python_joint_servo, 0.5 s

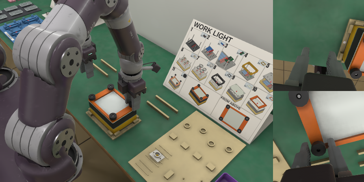R joints -21 26 28 101 1 24 -154, 404 -53 895, 1 1 -100, 10 100 1, 34. L joints -4 12 31 115 -1 21 5, 363 171 926, 1 0 -100, 0 -100 0, 34. Torso joints 717. Base. Camera -6 -555 1543, 48 56 -67, 76 -65 0
right.servo_j([-0.373, 0.448, 0.489, 1.760, 0.010, 0.428, -2.680])
right.gripper.move(0.034)
left.servo_j([-0.065, 0.209, 0.540, 2.009, -0.014, 0.374, 0.079])
left.gripper.move(0.034)
torso.move(0.717)
base.move(0.000, 0.000, 0.000)

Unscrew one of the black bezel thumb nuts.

right.servo_j([-0.370, 0.449, 0.489, 1.758, 0.021, 0.431, -1.491])
left.servo_j([-0.065, 0.207, 0.540, 2.011, -0.014, 0.374, 0.079])
